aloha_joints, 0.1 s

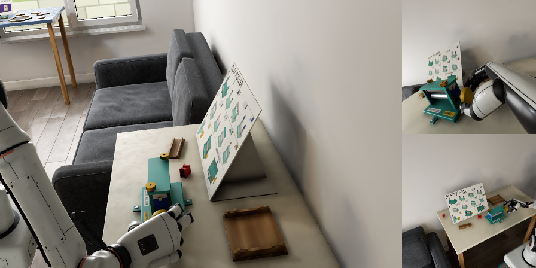R joints 49 36 110 47 100 -116, 543 -140 55, 10 88 -47, 97 2 26, 44, tips 22 33 176, 35 99 177, 9 99 177, -14 61 79, -31 60 72. Torso joints 394. Base. Camera 596 -1030 730, 6 89 -45, 99 -11 -8
[0.849, 0.637, 1.913, 0.828, 1.739, -2.032, 0.33, 0.022, 0.033, 0.176, 0.035, 0.099, 0.177, 0.009, 0.099, 0.177, -0.014, 0.061, 0.079, -0.031, 0.060, 0.072, 0.394, 0.000, 0.000, 0.000]

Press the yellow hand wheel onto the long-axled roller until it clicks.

[0.852, 0.636, 1.914, 0.827, 1.740, -2.032, 0.22, 0.025, 0.066, 0.166, 0.032, 0.082, 0.173, 0.009, 0.085, 0.173, -0.014, 0.061, 0.079, -0.031, 0.060, 0.072, 0.394, 0.000, 0.000, 0.000]
